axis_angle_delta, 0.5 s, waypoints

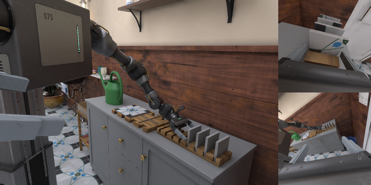R 343 -348 435, 35 87 -34, 86 -44 -26, 110. L 583 384 59, 73 -55 -39, -60 -80 0, 110. Base. Camera 536 -524 505, -26 94 -24, 96 27 2

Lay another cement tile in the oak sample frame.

right position: 0.1 0.0 0.0
left position: 0.0 0.0 0.1; gripper: 9.0
